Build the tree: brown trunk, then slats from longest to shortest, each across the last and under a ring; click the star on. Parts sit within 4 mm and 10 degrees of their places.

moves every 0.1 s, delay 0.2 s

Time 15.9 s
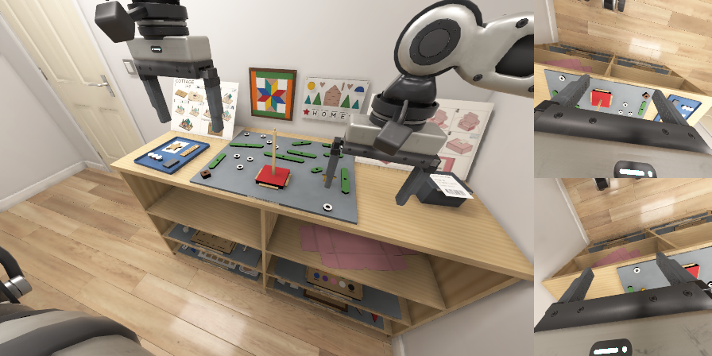C539 R543554308500600500407500536110e600508264 L464531330500600500406500535110e407480286 E521539

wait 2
L501501503502501499500
L502501507504501498500
L503501511506502497500
L504501515509504495500
L505501520512505494500e490511502
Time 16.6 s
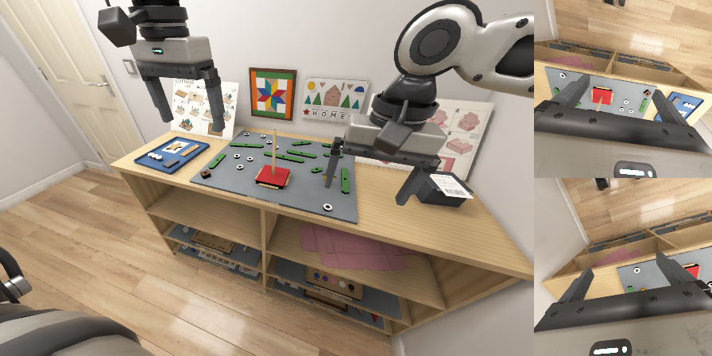C539 R543554308500600500407500536110e600508264 L465531332502600504407500536110e406480286 E521539

L507500524514505492500e488514503
L509498527516506491500e488515502
L510493530520508491500e486516501
L511488532523509490500e485519501
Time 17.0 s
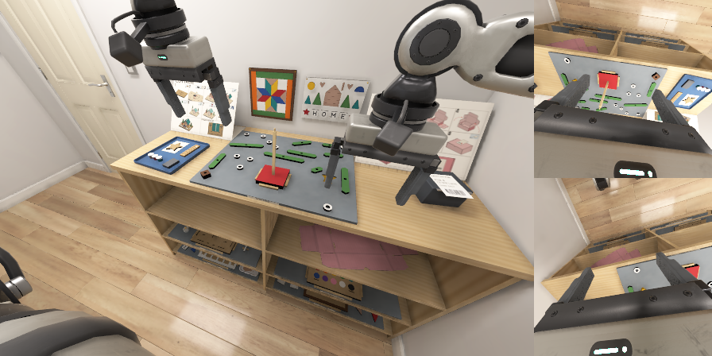C539 R543554308500600500407500536110e600508264 L468531341513597522410502543110e403485287 E521539

L512483532525510489500e484521500
L512477531528511488500e483524499
L512468529531511488500e482526498
L510460525533512488500e483527497
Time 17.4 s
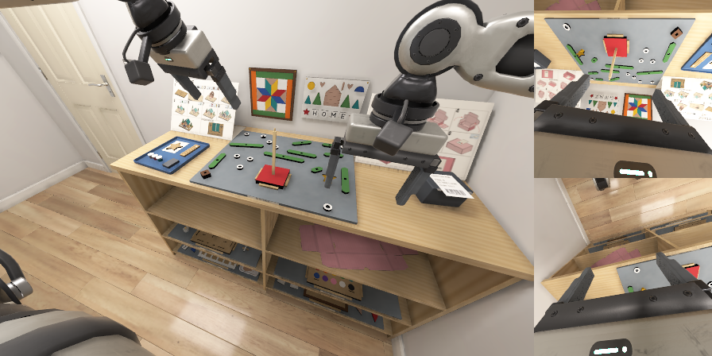C539 R543554308500600500407500536110e600508264 L473525355532580550417498556110e397492288 E521539

L508454518536512489500e483530496
L505447509539512489500e483533494
L501446503540512493500e486530494
L499452500541510500500
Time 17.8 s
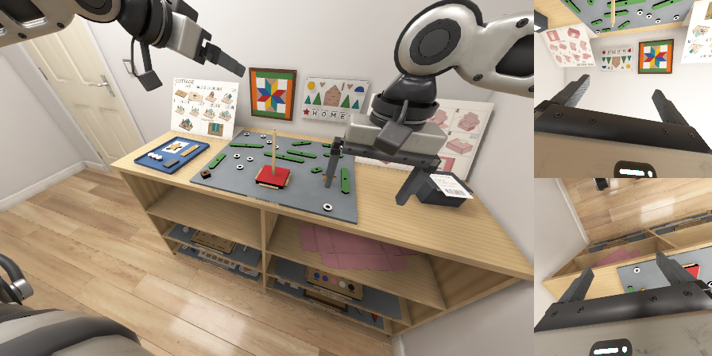C539 R543554308500600500407500536110e600508264 L477507364555539574427479565110e389504287 E521539

L500460497541507507500
L503466492542507511500
L505472484542507513500
L507479477542507515500
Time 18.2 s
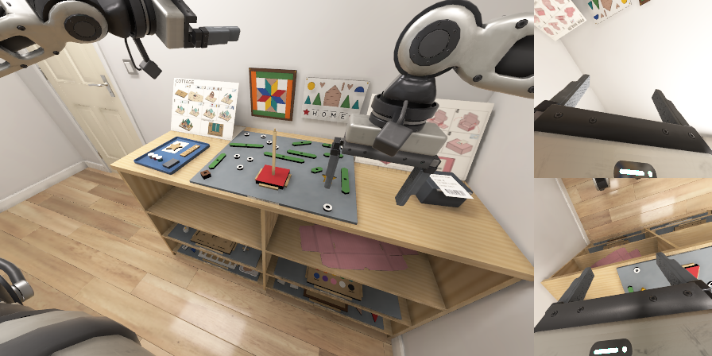C539 R543554308500600500407500536110e600508264 L477487364566494575438440550110e385514284 E521539

L509486471542508517500
L511496467541508519500
L512506465540508520500
L512517464539509521500
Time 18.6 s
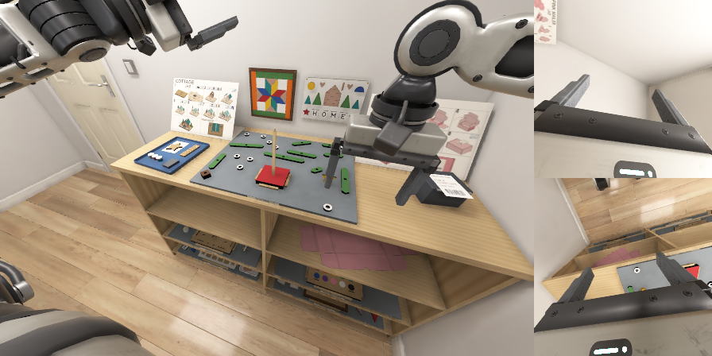C539 R543554308500600500407500536110e600508264 L481480353579470554461408506110e383520283 E521539

L511527465537509522500
L509535468535509523500
L507542472533509524500
L504548476531509525500
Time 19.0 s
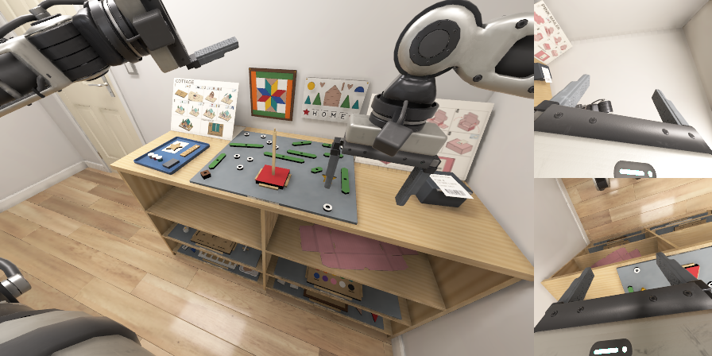C539 R543554308500600500407500536110e600508264 L486488338593475525488412455110e381525281 E521539

L500551481528509525500
L495553485526508525500e498508496
L492553489524508524500
L488552493521508524500
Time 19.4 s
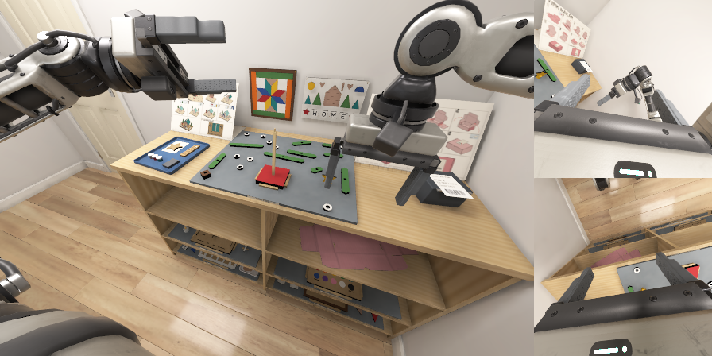C539 R543554308500600500407500536110e600509264 L486510328600504507508440420110e381531280 E521539

L485549496518507523500
L483546499516506521500
L482541500514506520500
L482537501511506519500
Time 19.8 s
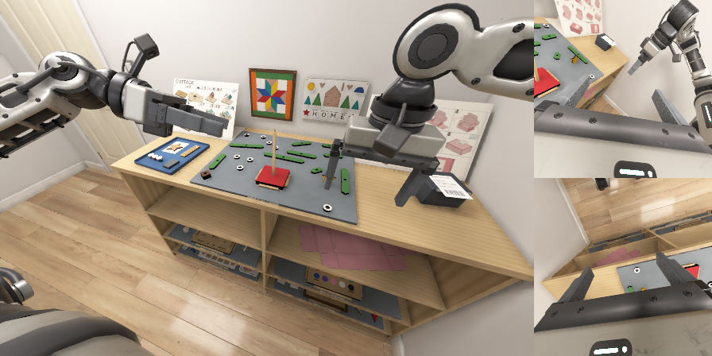C539 R543555308500600500407500536110e600509264 L481532325593537502513472405110e380535277 E521539

L482532502509505517500
L483526503508503515500
L484521502506503512500
L487517502505503510500
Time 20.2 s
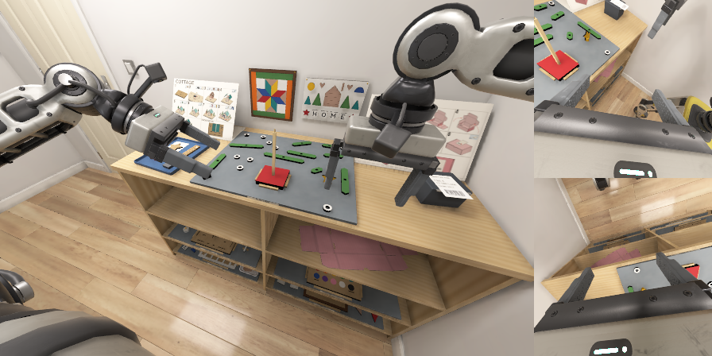C539 R543555308500600500407500536110e600509264 L473548326580560503510491401110e380538276 E521539

L490513502503502507500
L494508501502501505500
L496504501
hold
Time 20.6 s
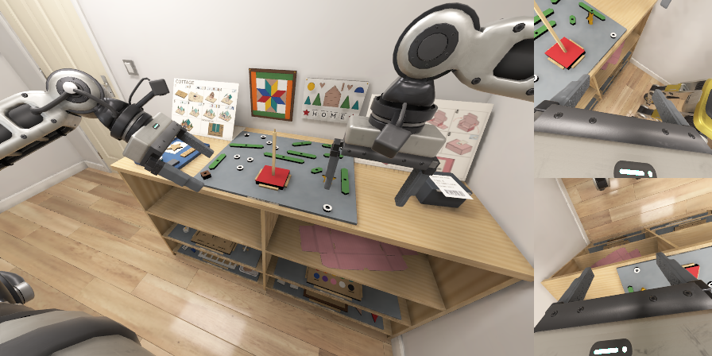C539 R543555308500600500407500536110e600509264 L467555326572570505507499400110e380539275 E521539

L500500500
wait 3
R500501501501499500500
R501502503502497499500
R503504506503494498500
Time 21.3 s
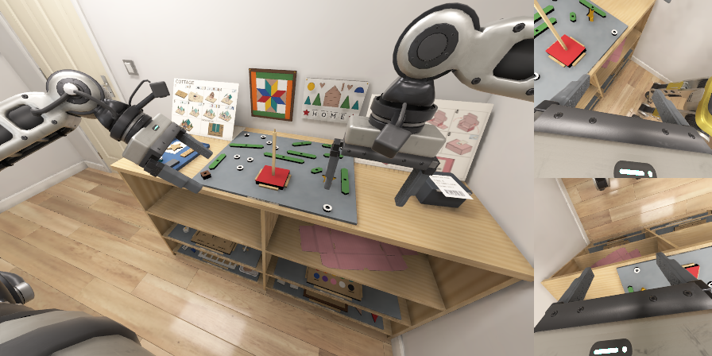C539 R543555308500600500407500536110e600509264 L467555326571571505507500400110e380539275 E521539

R504505508505491497500
R505506511507488495500
R506507514508486494500
R506508516510483493500
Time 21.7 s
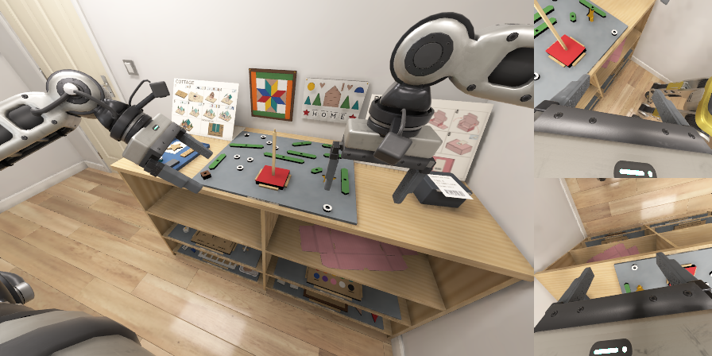C539 R544556310503600505404501527110e600509264 L467555326571570505507500400110e380539275 E521539

R506507519511480491500e500500499
R507505522512477489500e500498498
R506503525514474487500e501498498
R505500528516471485500
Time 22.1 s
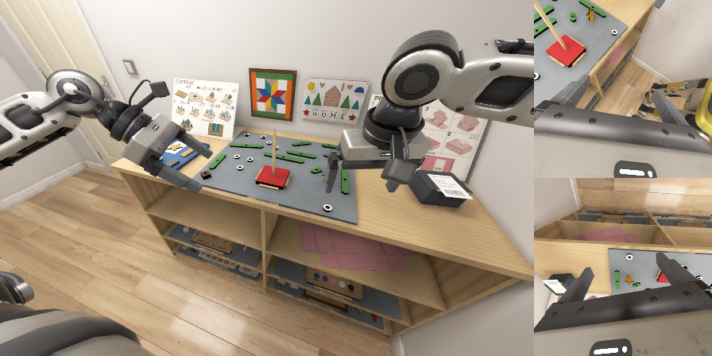C539 R547559317510597521401510503110e600510264 L467555326571571505507500400110e380539275 E521539

R503495531518469484500
R500489534520469483500
R497480536522469482500
R493470536525469482500
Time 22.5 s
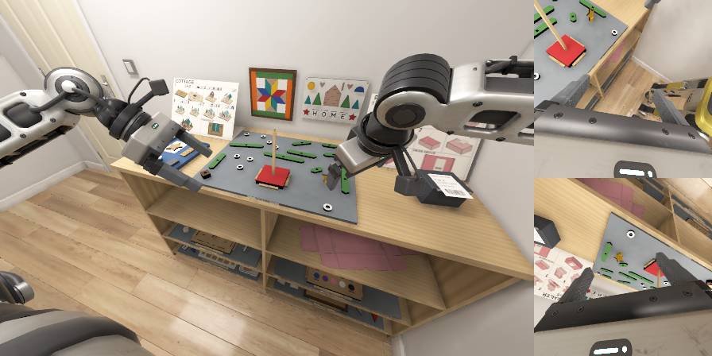C539 R549559329515586549412535466110e601509263 L467554327571570505507500400110e380539275 E521539

R489460535528470483500
R486449532531471484500
R483439526533471486500e511497487
R483433517533472487500e512495484
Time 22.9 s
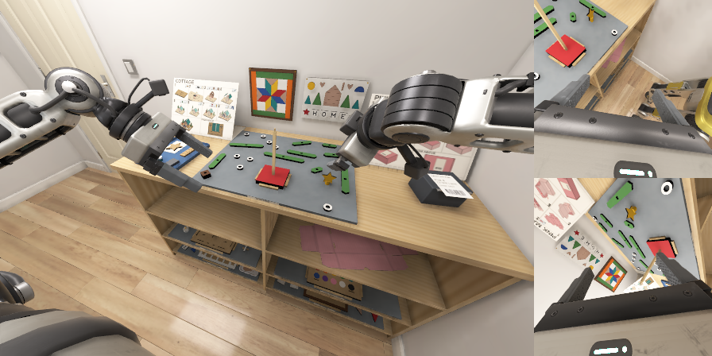C539 R546546345505558581447570453110e604509261 L467555327571570505507500400110e380539275 E521539

R483432506533474486500e512497484
R484436495531475485500e513499483
R485444486529475483500e513499482
R486454479527476480500e512499482
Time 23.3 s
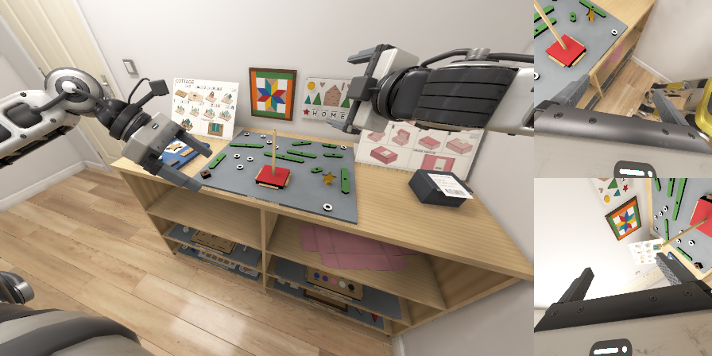C539 R539518353475516595481596479110e609507255 L467555326571570505507500400110e380539275 E521539

R488467474525478476500e511501483
R491479471523480474500e511501483
R495492470520482472500
R501503471517484470500
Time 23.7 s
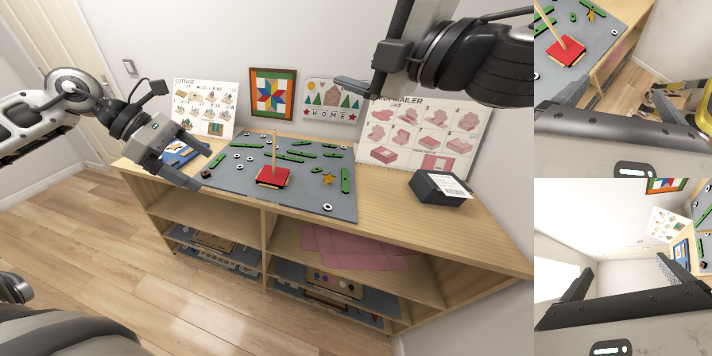C539 R533498344443492582513597519110e614506247 L467554326571570505507500400110e380539275 E521539

R507511474514486469500
R512518478512489469500e507501484
R518524482509491469500e507504486
R525527485506493469500e506502486
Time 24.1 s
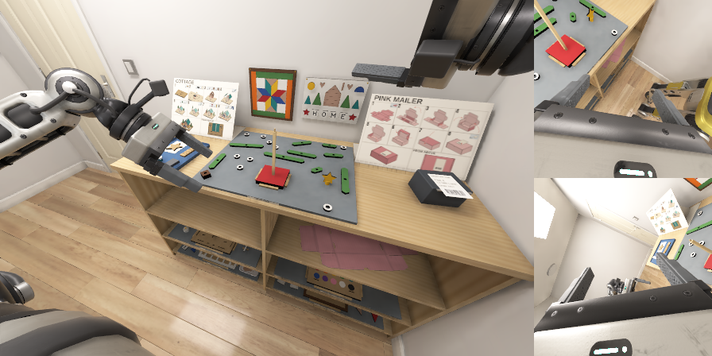C539 R533498332423503564544575549110e618506239 L467555327571570505507500400110e380539275 E521539

R530527487504495470500e505501487
R533526490502497472500e505502487
R535525492501499475500e504501488
R535522492500500477500e504501488
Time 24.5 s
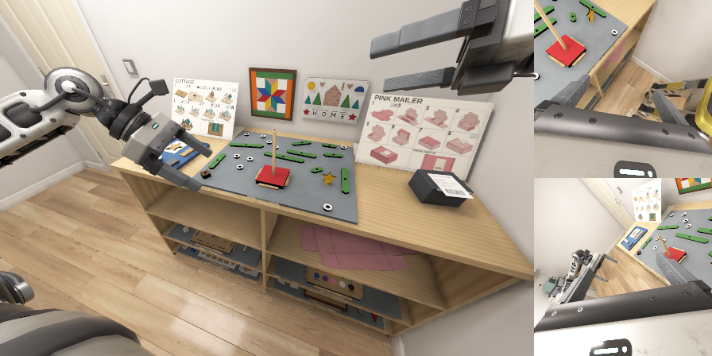C539 R543509325425533557566543562110e620507233 L467554327571570505507500400110e380539275 E521539

R535519493499501479500e503501491
R533516494498501482500e502501492
R529513494498502485500e502501493
R526510495498502487500e502501494
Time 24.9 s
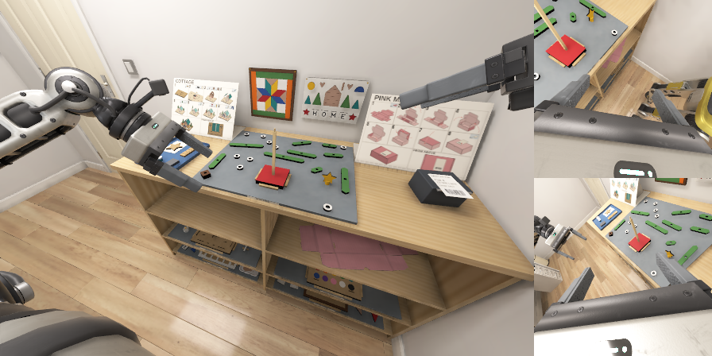C539 R559519322441557557576517562110e622508228 L467555327571570505507500400110e380539276 E521539

R521507496498502490500e501500496
R515505497499501493500
R509503498499501495500
hold
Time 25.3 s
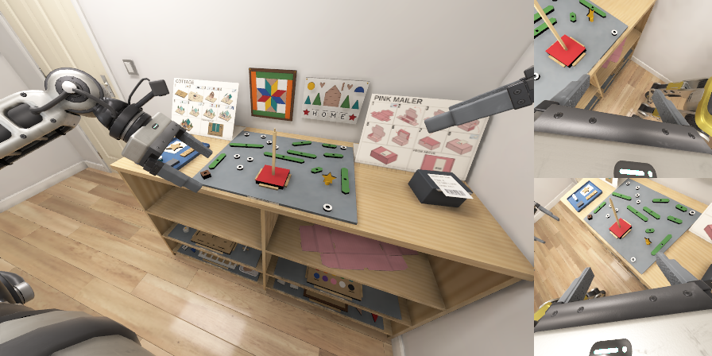C539 R571524319455569557580503560110e623508225 L467555327571570505507500400110e380539276 E521539

hold
hold
B500500504
R500500500 B500500513
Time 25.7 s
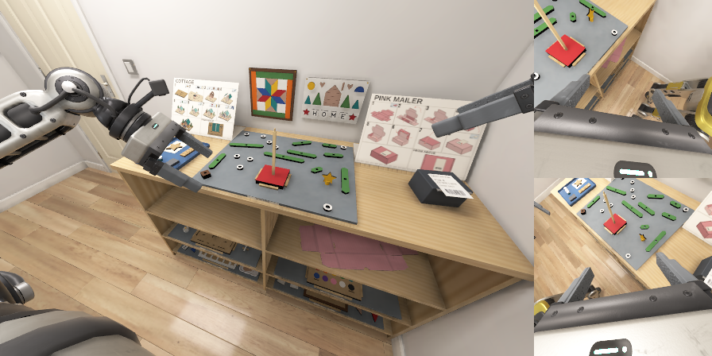C539 R573524319458571557581500559110e623508225 L467555327571570505507500400110e380539275 E521539

B500500526
R499500501 L499500500 B500500538
B500500549
L499500500 B500500558
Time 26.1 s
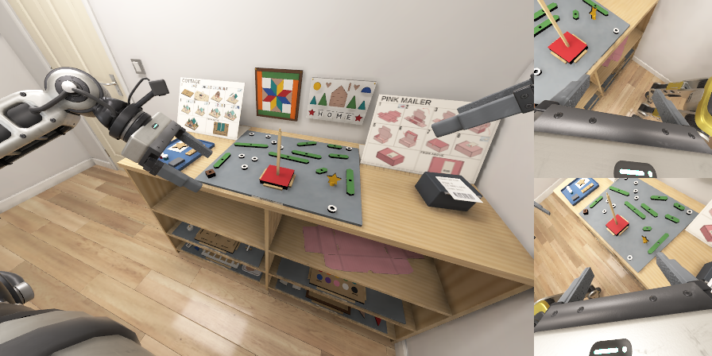C539 R573524319458571557581500559110e623508225 L467554327571571505507500400110e380539275 E521539

R499500500 B500500565
B500500570
B500500574
B500500576
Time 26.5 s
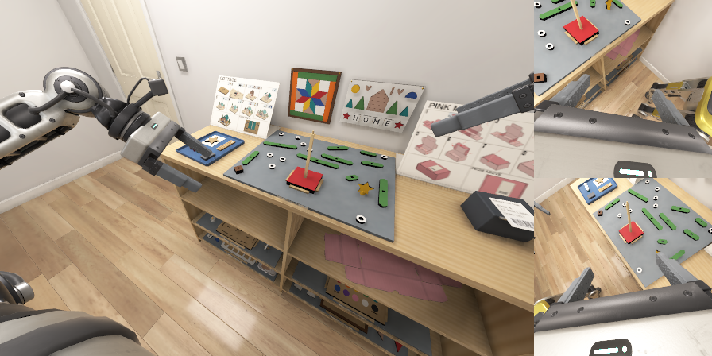C539 R573524319458571557581500559110e623508225 L467554326571570505507500400110e380539275 E521539

B500500576
R500500500 B500500573
B500500567
B500500561
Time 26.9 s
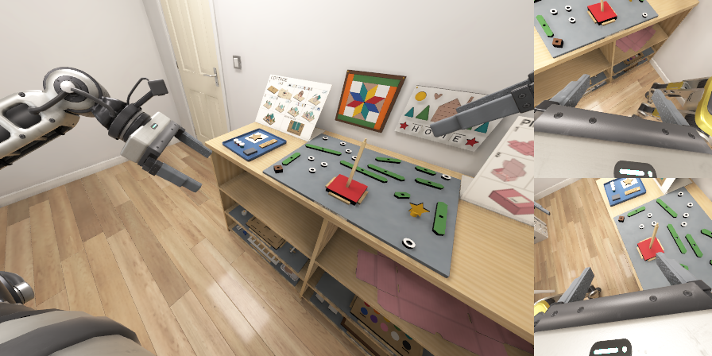C539 R573524319458571557580500559110e623508225 L467554326571570505507500400110e380539275 E521539

B500500553
B500500543
B500500531
R501500499 B500500520
